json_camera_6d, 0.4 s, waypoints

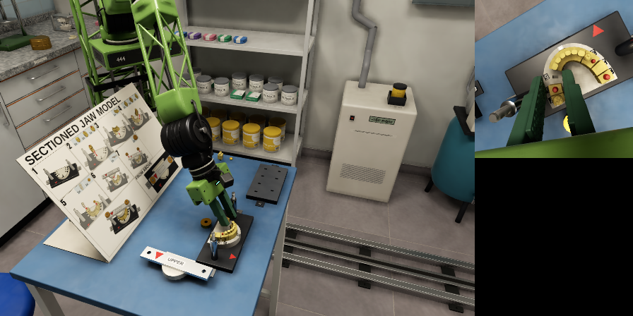R -19 159 842, 40 87 29, -53 48 -70, 22. Base. Camera 1513, -1 -82 -57
{"arm": {"position": [-0.019, 0.159, 0.842], "rotation": [0.749, -0.125, -0.651, -0.529, 0.479, -0.700], "gripper": 0.022}, "base": [0.000, 0.000, 0.000]}

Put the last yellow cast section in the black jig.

{"arm": {"position": [-0.018, 0.143, 0.830], "rotation": [0.744, -0.130, -0.655, -0.529, 0.483, -0.698], "gripper": 0.022}, "base": [0.000, 0.000, 0.000]}
